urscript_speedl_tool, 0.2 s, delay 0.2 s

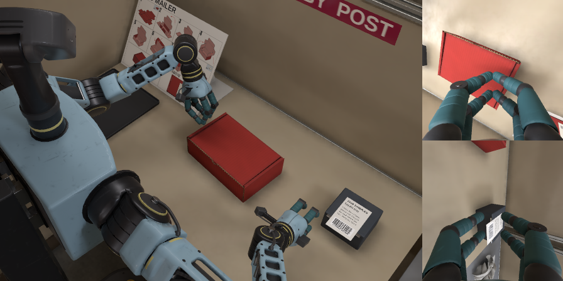R 239 989 595, 56 53 64, 35 -85 40, 27, tips 18 -22 131, 19 22 131, -19 22 131, -19 -21 131. L -23 960 925, 22 94 -26, -84 32 44, 0, tips 18 6 131, 19 -7 131, -19 -6 131, -19 7 131. Base. Camera 1919, 0 76 65, 100 0 0

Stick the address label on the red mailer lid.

speedl(in_tool([-0.013, -0.006, 0.001, 0.00, 0.01, 0.01]), a=5) # right
rq_move(193) # right
set_thumb([0.000, 0.000, 0.000]) # right
set_index([0.000, 0.000, 0.000]) # right
set_middle([0.000, 0.000, 0.000]) # right
set_ring([0.000, 0.000, 0.000]) # right
speedl(in_tool([0.005, -0.014, 0.004, -0.01, -0.01, 0.00]), a=5) # left
rq_move(255) # left
set_thumb([0.000, 0.000, 0.000]) # left
set_index([0.000, 0.000, 0.000]) # left
set_middle([0.000, 0.000, 0.000]) # left
set_ring([0.000, 0.000, 0.000]) # left
set_base([0.000, -0.178, 0.01])
